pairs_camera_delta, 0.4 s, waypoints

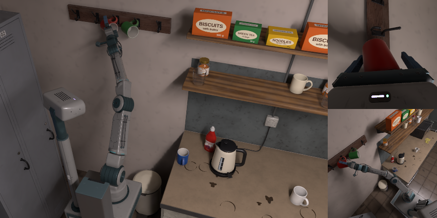R -352 -533 1862, -26 -83 49, -14 -47 -87, 110. Camera 1577, 3 -78 -62

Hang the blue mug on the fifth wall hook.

position x=+24 y=+18 z=-13 rotation rx=+0.0 ry=+0.1 rz=+0.1
